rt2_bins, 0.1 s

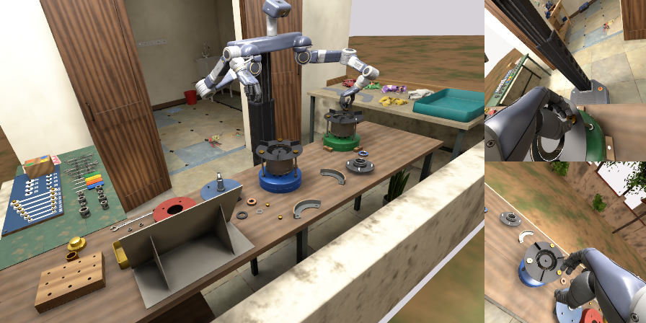R 369 -411 424, 0 0 -100, 100 8 0, 38, tips 15 20 125, 24 73 125, 6 73 126, -10 40 66, -21 39 60. L 404 279 224, -1 0 -100, 85 52 0, 7, tips 14 -37 124, 24 -57 125, 6 -60 127, -10 -40 66, -22 -39 60. Base. Camera 1459 -1162 782, -76 45 -47, 55 83 -9

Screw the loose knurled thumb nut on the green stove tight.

0 128 128 128 128 128 128 154 128 128 128 128 128 128 128 128 128 128 128 128 128 128 128 128 128 129 128 128 165 231 128 128 128 128 128 128 128 130 127 128 128 128 128 128 128 128 128 128
